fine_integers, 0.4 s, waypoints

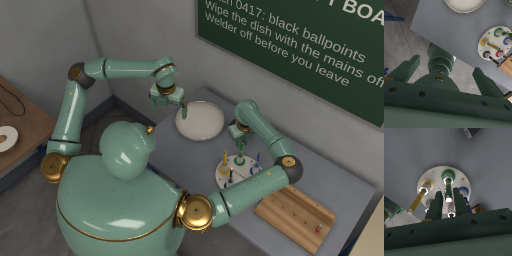R 508 -271 997, 0 0 -100, 68 -74 0, 23. L 412 -1 1201, 0 0 -100, 0 -100 0, 110. Base. Camera -318 -401 2166, 56 24 -79, 36 -93 -3
50751,-27119,99706,29244,11406,16,2251,41188,-126,120086,31415,5,-10,11000,0,0,0

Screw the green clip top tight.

50733,-27150,99688,21933,22412,-83,2251,41200,-118,120065,31416,4,-7,11000,-9,4,0
